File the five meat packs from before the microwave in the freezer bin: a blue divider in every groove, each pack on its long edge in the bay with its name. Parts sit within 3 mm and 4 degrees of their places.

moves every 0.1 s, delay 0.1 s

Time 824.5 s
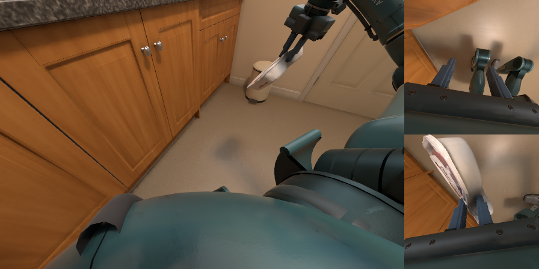C548 R568546385488598517556521420020e604527316 L407534261500600500587500549060e376503197 E471549

hold
R500496500 L500499500
R500493500e500492500 L500496500e500495500
R500489500e500488500 L500492499e500491499
R500486500e500486500 L500488499e500488499
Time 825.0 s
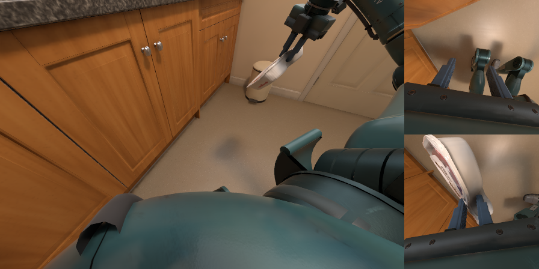C548 R568546385488598516556520420020e604525316 L407533261500600500587500549060e376502197 E471549

R500484500e500485500 L499485500e500485500
R499479500e500481501 L499481500e500481500
R499476499e499479501 L500479500e500479500
R500473499e499478501 L500476499e500479501
R500472500e498477501 L500474499e501478501
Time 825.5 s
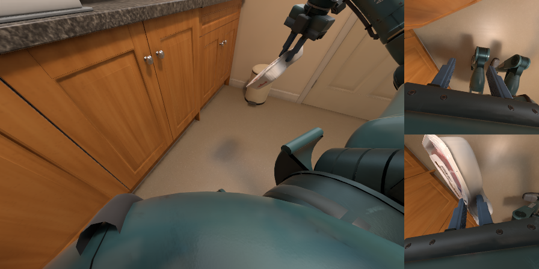C548 R568545385488598517556520420020e603525316 L407533261500600500587500549060e376502198 E471549

R500475500e499478501 L500477500e500479501
R500478500e500479500 L500481500e500479500
R501478499e500479500 L500480500e500479500
R500478499e500480500 L500480499e500480500
R500477500e499479501 L500479499e500480500
